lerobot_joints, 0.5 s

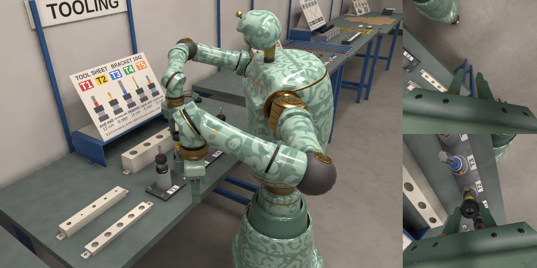R joints 117 7 -99 96 -103 97 -168, 426 32 1015, 0 0 -100, -70 72 0, 40. L joints 106 89 -77 114 151 -138 79, 368 457 1064, 0 0 -100, 0 100 0, 30. Torso joints 289. Base. Camera 367 1116 1602, -2 -88 -48, -100 5 -4
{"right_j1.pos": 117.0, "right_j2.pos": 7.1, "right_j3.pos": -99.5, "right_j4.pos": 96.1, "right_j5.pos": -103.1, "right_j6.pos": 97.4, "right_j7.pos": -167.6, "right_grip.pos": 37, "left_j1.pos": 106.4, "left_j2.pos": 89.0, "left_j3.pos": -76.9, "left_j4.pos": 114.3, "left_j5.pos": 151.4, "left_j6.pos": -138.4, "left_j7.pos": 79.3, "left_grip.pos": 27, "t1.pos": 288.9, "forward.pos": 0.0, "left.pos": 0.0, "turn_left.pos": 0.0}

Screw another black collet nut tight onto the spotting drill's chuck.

{"right_j1.pos": 114.6, "right_j2.pos": 6.5, "right_j3.pos": -103.1, "right_j4.pos": 97.0, "right_j5.pos": -103.9, "right_j6.pos": 92.2, "right_j7.pos": -172.1, "right_grip.pos": 28, "left_j1.pos": 106.4, "left_j2.pos": 89.0, "left_j3.pos": -76.9, "left_j4.pos": 114.4, "left_j5.pos": 151.4, "left_j6.pos": -138.4, "left_j7.pos": 79.3, "left_grip.pos": 27, "t1.pos": 288.9, "forward.pos": 0.0, "left.pos": -0.1, "turn_left.pos": 0.0}
